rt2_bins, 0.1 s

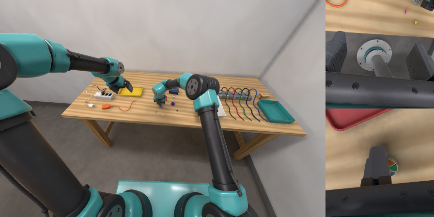R 727 43 28, 25 -5 -97, -19 -98 0, 0. L 598 269 271, 32 -24 -92, -10 -97 22, 94. Camera 49 3 700, 68 2 -74, 3 -100 0

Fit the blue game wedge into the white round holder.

0 128 128 128 128 128 128 254 128 128 128 128 128 128 0
